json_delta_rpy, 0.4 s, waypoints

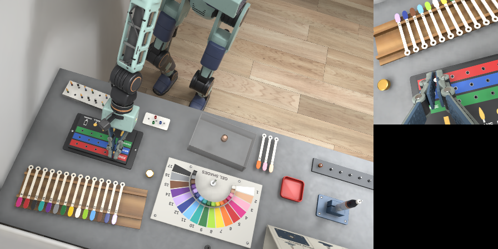R 712 88 53, 48 13 -87, 28 -96 1, 5. Base. Camera 942 356 1161, -37 -10 -92, -53 84 11

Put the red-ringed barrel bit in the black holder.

{"arm": {"position": {"x": -1.2, "y": 0.7, "z": -2.0}, "rotation": {"roll": -0.1, "pitch": 0.5, "yaw": 0.5}, "grip": 0.00}, "base": {"forward": -0.1, "left": 0.0, "turn_left": 0.0}}
